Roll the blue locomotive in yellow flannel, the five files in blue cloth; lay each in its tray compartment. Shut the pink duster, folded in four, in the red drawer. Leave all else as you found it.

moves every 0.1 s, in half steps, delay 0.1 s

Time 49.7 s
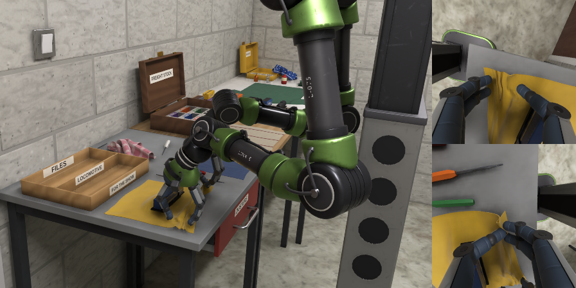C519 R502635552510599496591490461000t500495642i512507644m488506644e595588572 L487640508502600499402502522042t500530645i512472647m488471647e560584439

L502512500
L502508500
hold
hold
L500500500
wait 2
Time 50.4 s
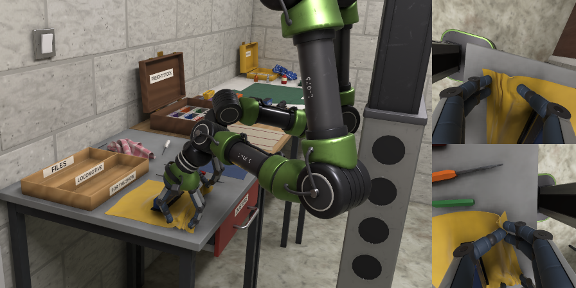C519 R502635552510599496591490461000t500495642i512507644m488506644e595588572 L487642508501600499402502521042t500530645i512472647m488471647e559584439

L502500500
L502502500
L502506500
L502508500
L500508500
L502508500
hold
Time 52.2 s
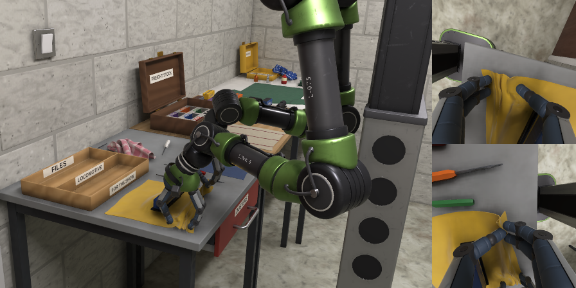C519 R502635552509599496591490461000t500495642i512507644m488506644e595588572 L487643508501600500402501521039t500528645i512472646m488472646e559584439

Lt500488497i500510498m500510498
L500504500t500507503i500497502m500497502
Lt500508504i500495502m500495502
L500504500t500504503i500498502m500498502
L500506500t500497500i500502500m500502500
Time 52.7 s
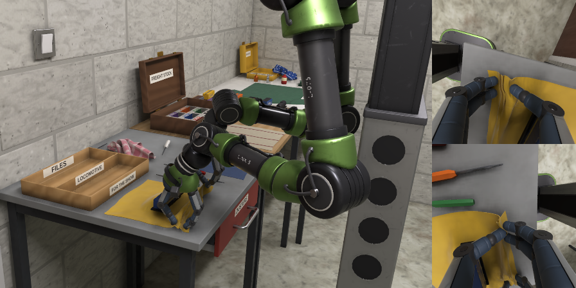C519 R502635552510599496591490461000t500495642i512507644m488506644e595588572 L487643508501600499402501522022t500520644i512480645m488481645e559584440

Li500503500
Lt500494498i500505499m500505499
L500506500t500491497i500507498m500507498
Lt500491497i500508498m500508498
L498504500t500492498i500507499m500507499
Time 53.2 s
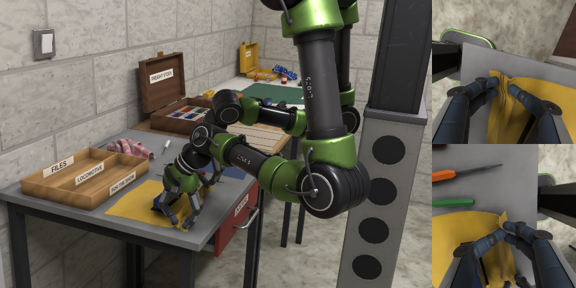C519 R502635552510599496591490461000t500495642i512507644m488506644e595588572 L486643508501600499402502521012t500513642i512485644m488485644e559584440

hold
L500504500t500498500
Lt500501501i500500501m500500501
L500506500t500503502i500498502m500498502
Lt500505503i500497503m500496503
Lt500505503i500496503
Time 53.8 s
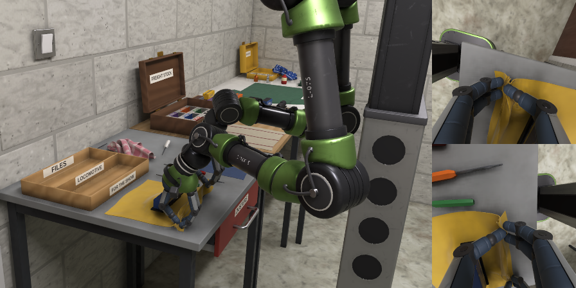C519 R502635552509599496591490461000t500495642i512507644m488506644e595588572 L486644508501600499402501521000t500508642i512491644m488491643e559584440

Li500496502
L500506498t500505502m500496502
Lt500501502i500501502m500500502
L500506500i500501502
Lt500500502m500501502
Lt500499501i500503501m500502501
L500506498t500498501i500503501m500503501
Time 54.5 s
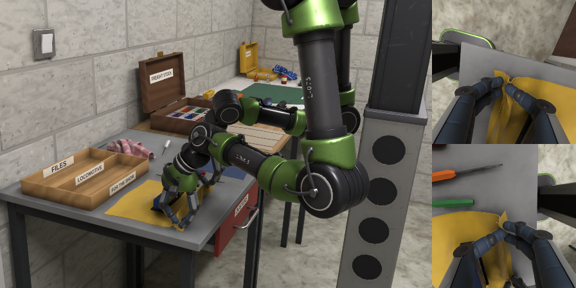C519 R502635552509599496591490461000t500495642i512507644m488506644e595588572 L486643509501600499402501521002t500509644i512491646m488491646e559584440

Lt500497501i500504501m500503501
Li500504501m500504501
Lt500496500i500505500m500505500
L502508498t500501500i500501500m500506500
L502508498t500498499i500503499m500502499
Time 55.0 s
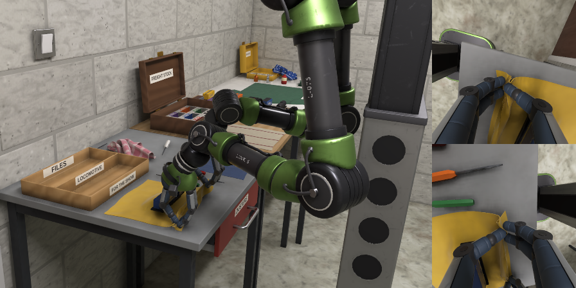C519 R502635552509599496591490461000t500495642i512507644m488506644e595588572 L486642509501600500402501522000t500508646i512494648m488494647e559584441

L502506498t500492497i500507497m500506497
Lt500486494i500511495m500509495
Lt500483492i500514494m500512494
L502506498
L502506500
hold
L500506500
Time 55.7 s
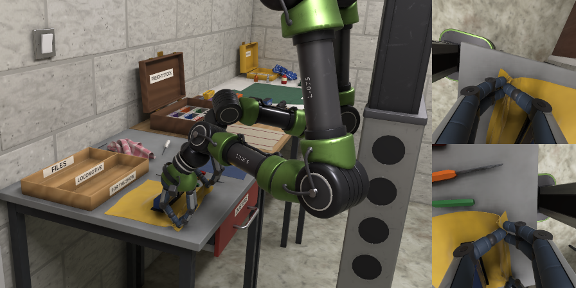C519 R502635552510599496591490461000t500495642i512507644m488506644e595588572 L485643509501600499402501522000t500507645i512496647m488496646e559584441

hold
hold
L502508498
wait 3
R500498500 L502504498t500489494i500509495m500508496
R498496500500500498500 L502502498t500503498i500495499m500494499
R496494502498500496500 L502496498500500500500t500519500i500479500m500479500
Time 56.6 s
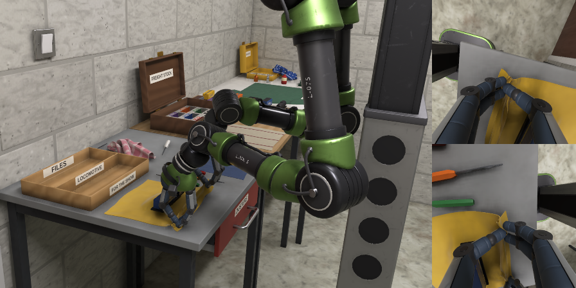C519 R502635552510599496591490461000t500495642i512507644m488506644e595588572 L485643509501600499402501521000t500507645i512496647m488496646e559584441

R492492504498500496500 L502488498t500525501i500474501m500474501
R490488504498502494500 L504480496502500504500t500522501i500477500m500477501
R488486504498502494500 L508478494502502506500i500488500m500488500
R488484506496500492500 L512478492504502508500t500504500
R486484506496500492500 L514480490504502510500m500499500
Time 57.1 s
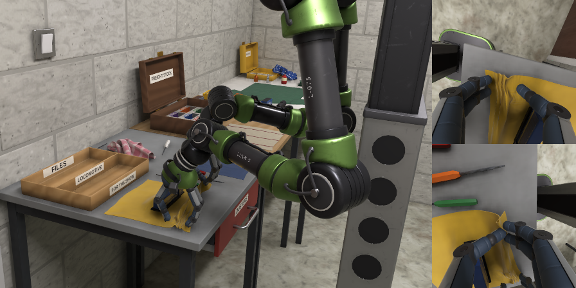C519 R501633553513599495591486460000t500495642i512507644m488506644e592589570 L486640508500600500402500522044t500531645i512470646m488470647e560584439

R484484506498500492500 L516482486506502512500
R484484506498500492500 L516482486506502514500
R484484506498500492500 L516482486506500514500
R484486508496500492500 L516484488504500514500
R480488508496500490500 L516484490504500514500
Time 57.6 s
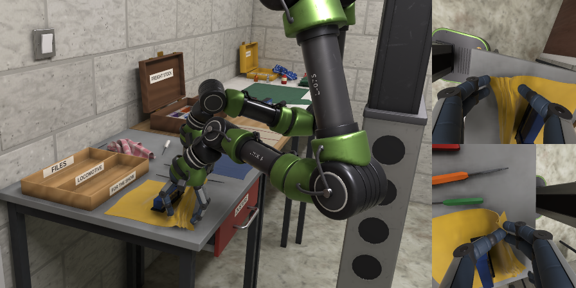C519 R497629554519598493590479461000t500495642i512507644m488506644e585590568 L488636505491599504403490523046t500532645i512469647m488469647e564580431

R478490510496500490500 L514486490504502512500
R478490508496500488500 L514486490506500512500
R478492510496500490500 L512486490506500512500
R480492508496500490500 L512488490504500510500
R482492508496500492500 L512488492504500510500
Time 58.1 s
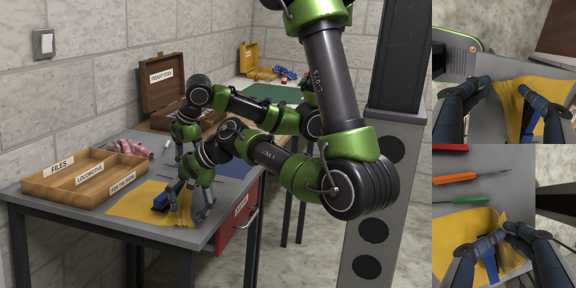C519 R493627556527596489588471462000t500495642i512507644m488506644e576590566 L491633503481598508405480522046t500532645i512469647m488469647e564576422

R486492506498500494500
R492496504498500496500 L506494498502500506500
L504496498
R500498502
hold
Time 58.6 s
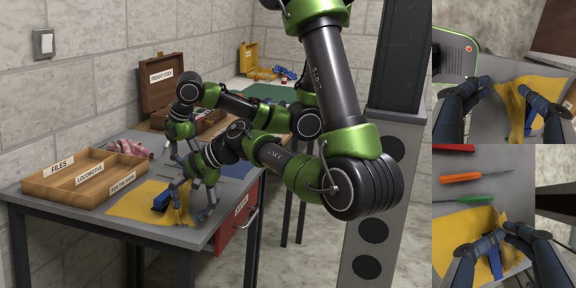C519 R490626557532594487586466462000t500495642i512507644m488506644e570589566 L492631502476597510406474522046t500532645i512469647m488469647e563573417

L502500500
hold
L502500502t500504500i500496500m500496500
L502500508500500504500t500509500i500491500m500491500
L500500518500498508500
L501500536502496516500
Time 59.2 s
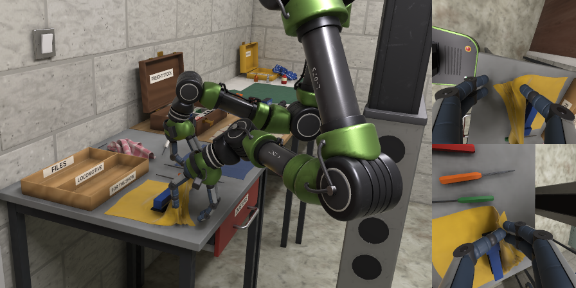C519 R490626557531594487586466462000t500495642i512507644m488506644e570589566 L493631503475596510406473522056t500538645i512464647m488464647e562573417

L499498552502494524500
L499496562504494532500
L499496568505494534500
L499498570505494534500
L501500570505492534500
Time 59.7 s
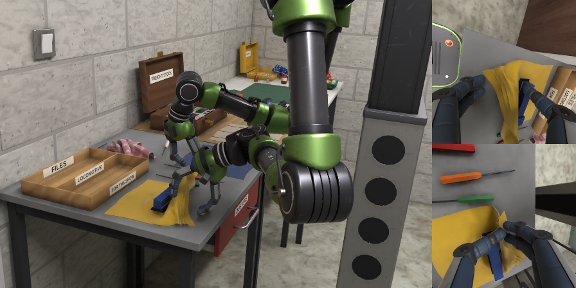C519 R489626557531594487586466462000t500495642i512507644m488506644e570589566 L491631514456589510413454517063t500541645i512461647m488460647e546578420

L503504566504494530500
L505508562504494526500
L507514556502496520500
L509518554502496518500
L507518550502496516500
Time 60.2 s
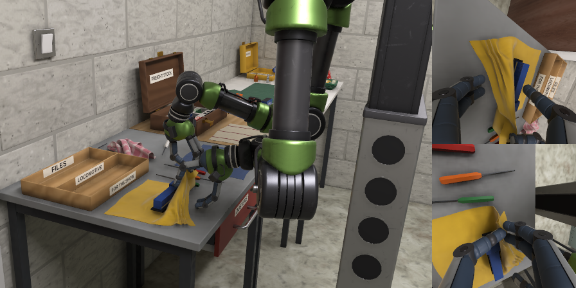C519 R490626557531594487586466462000t500495642i512507644m488506644e570589566 L491632528438578510423437512063t500541645i512461647m488460647e538585435

L507518548502498514500
L501514540502498512500
L495512534502498508500
L488506522
L482504516500500502500
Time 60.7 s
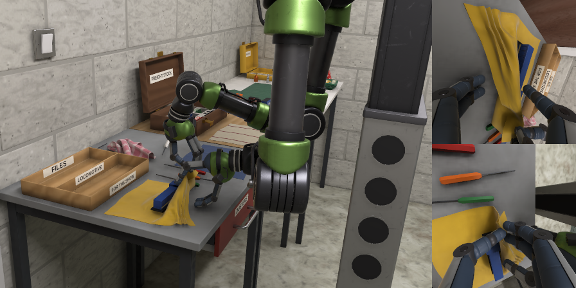C519 R490626557531594487586466462000t500495642i512507644m488506644e570589566 L490636538431571509429430510063t500541645i512461647m488460647e537588446

L480500510
L478500508
L480498508
L480500508
L482500506
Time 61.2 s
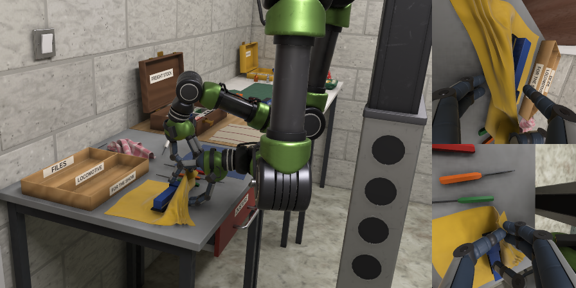C519 R490626557531594487586466462000t500495642i512507644m488506644e570589566 L486636540430571509430430510063t500541645i512461647m488460647e538589449

L484500500
L490498492
L494498486
L496498482
L496498482
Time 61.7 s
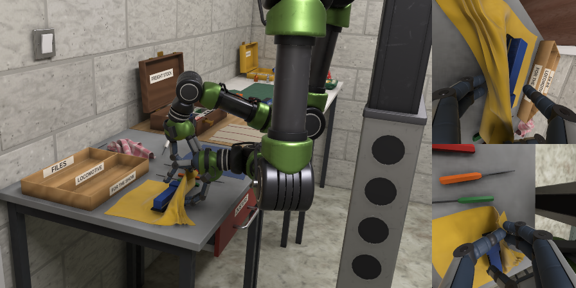C519 R490626557531594487586466462000t500495642i512507644m488506644e570589566 L483636539430571509430430510063t500541645i512461647m488460647e539589449

L498500482
L498500482
L498500486
L500498490
hold
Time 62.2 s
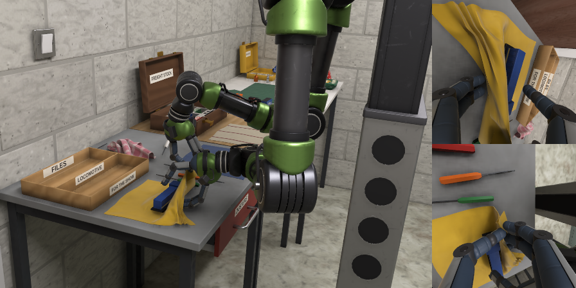C519 R490626557531594487586466462000t500495642i512507644m488506644e570589566 L482636536430571509430430510063t500541645i512461647m488460647e539588446

hold
hold
L500500496
L498500492
L496498488
L494498484
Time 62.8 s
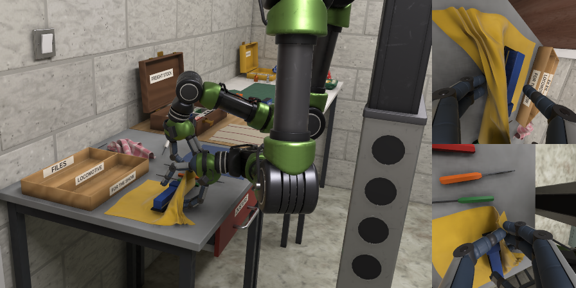C519 R489626557531594487586466462000t500495642i512507644m488506644e570589566 L481636535430571509430430510063t500541645i512461647m488460647e540588445

L492498482
L492498482
L494496482
L494496482
L496496480
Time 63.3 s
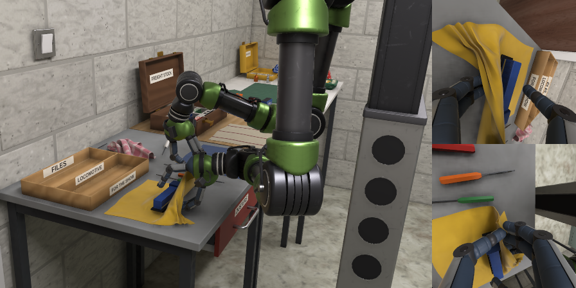C519 R489626557531594487586466462000t500495642i512507644m488506644e570589566 L479636531430571509430430510063t500541645i512461647m488460647e541587442

L498498480502498502500
L498498482
L498498482
L498498484500500500500
L500498488
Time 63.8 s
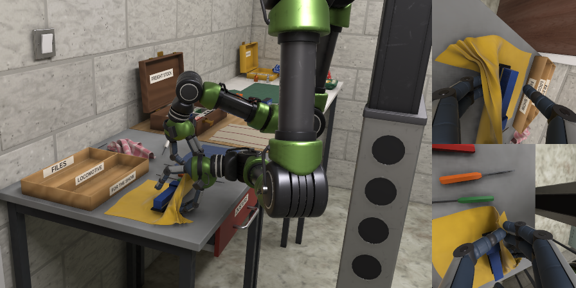C519 R489626557531594487586466462000t500495642i512507644m488506644e570589566 L478636527430571509430429509063t500541645i512461647m488460647e542586438

hold
L502500496
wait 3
Lt500495500i500505500m500505500
L504500500
L506502498t500495500i500505500m500505500
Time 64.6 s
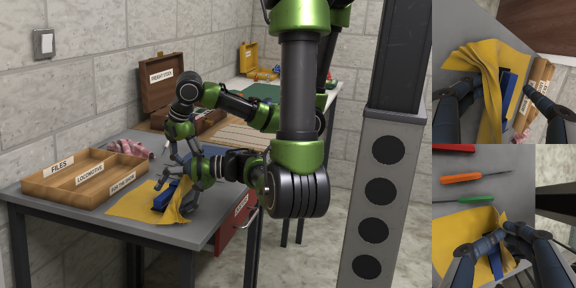C519 R489626557531594487586466462000t500495642i512507644m488506644e570589566 L478636526430571509430429509062t500540645i512461647m488461647e542585437

Lt500495500i500505500m500505500
L506502498t500495500i500505500m500505500
L506500500t500495500i500505500m500505500
L506502500t500495500i500505500m500505500
L506502500t500495500i500505500m500505500
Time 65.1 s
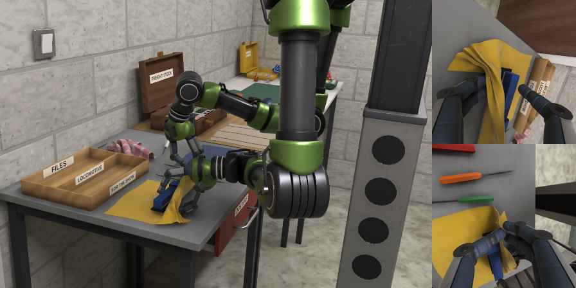C519 R489626557531594487586466462000t500495642i512507644m488506644e570589566 L479636525430571509430429509047t500532645i512469647m488469647e542585436

L506502500t500495500i500505500m500505500
L506500500t500495500i500505500m500505500
L506500498t500495500i500505500m500505500
L506500498t500495500i500505500m500505500
L506502498t500495500i500505500m500505500
